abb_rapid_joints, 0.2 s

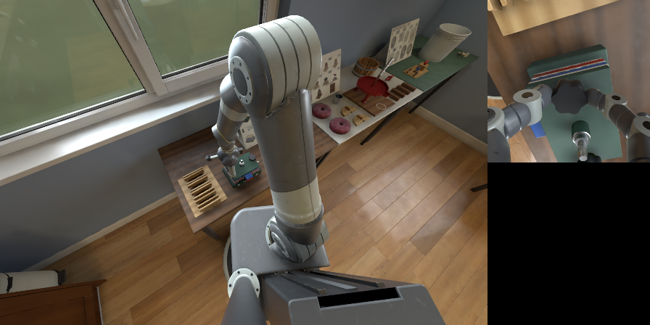R joints -28 24 -2 130 -5 31 8, 419 180 864, 0 0 -100, 99 16 0, 35, tips 0 -30 175, 30 103 173, 0 28 177, -30 94 176. Torso joints 752. Base. Camera 7 151 1605, 51 -5 -86, -9 -100 0
MoveAbsJ [-28.3,23.7,-2.0,129.9,-5.5,30.7,7.5], vmax, fine, tool0;
g_MoveTo 34.7;
Set_thumb [0.0,-29.8,175.2];
Set_index [30.3,102.6,173.1];
Set_middle [0.0,28.1,177.4];
Set_ring [-30.3,94.4,176.2];
Set_torso [751.7];
Set_base [0.0,0.0,0.0];

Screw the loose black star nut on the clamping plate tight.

MoveAbsJ [-36.2,23.8,-10.7,130.2,2.1,30.8,26.7], vmax, fine, tool0;
g_MoveTo 20.1;
Set_thumb [0.0,-2.8,164.5];
Set_index [30.3,100.1,174.2];
Set_middle [0.0,-11.1,159.2];
Set_ring [-30.3,94.7,176.3];
